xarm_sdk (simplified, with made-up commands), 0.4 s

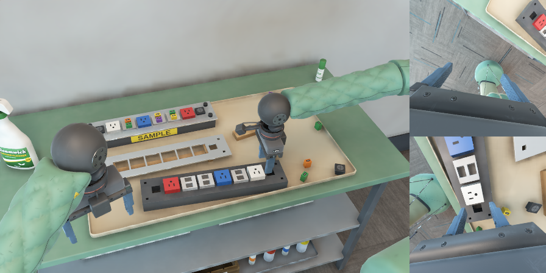R 631 -179 92, 0 0 -100, 93 -37 0, 52. L 544 346 312, 0 0 -100, 0 -100 0, 110. Camera 52 432 1004, 59 -40 -70, -55 -83 1
right.set_servo_cartesian([631.1, -178.7, 91.7, 179.9, 0.1, 68.1])
right.set_gripper_position(401)
left.set_servo_cartesian([544.4, 346.1, 312.3, 180.0, 0.1, 0.0])
left.set_gripper_position(850)

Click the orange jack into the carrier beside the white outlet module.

right.set_servo_cartesian([610.9, -273.9, 95.6, 180.0, -0.1, 70.3])
right.set_gripper_position(223)
left.set_servo_cartesian([543.9, 345.1, 313.2, 180.1, 0.1, 0.1])
